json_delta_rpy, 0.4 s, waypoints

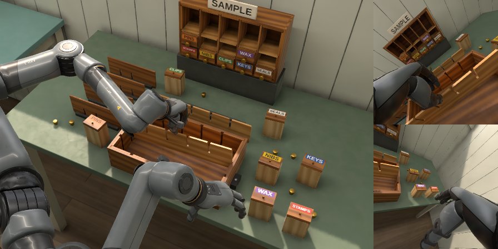R 442 -435 261, -1 -1 -100, 96 -27 -1, 96, tips 17 -13 122, 29 106 123, 6 107 125, -18 107 121. L 574 -90 177, 6 2 -100, -89 -45 -6, 19, tips 17 -29 123, 25 -65 125, 6 -64 124, -13 -40 66. Base. Camera 71 -846 1164, 39 56 -73, 81 -58 0

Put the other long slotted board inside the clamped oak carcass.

{"right": {"position": {"x": -0.4, "y": -1.2, "z": -0.3}, "thumb": {"thumb_x": 0.0, "thumb_y": 0.1, "thumb_z": 0.0}, "index": {"index_x": 0.0, "index_y": -0.1, "index_z": 0.0}}, "left": {"position": {"x": 34.9, "y": -69.0, "z": 9.7}, "rotation": {"roll": 0.1, "pitch": 0.1, "yaw": 0.0}, "grip": 0.06, "thumb": {"thumb_x": 0.5, "thumb_y": -6.8, "thumb_z": 0.0}, "index": {"index_x": -1.4, "index_y": 9.8, "index_z": -0.5}, "middle": {"middle_x": 0.0, "middle_y": 8.4, "middle_z": 0.1}, "ring": {"ring_x": -0.1, "ring_y": 0.0, "ring_z": -0.2}}}
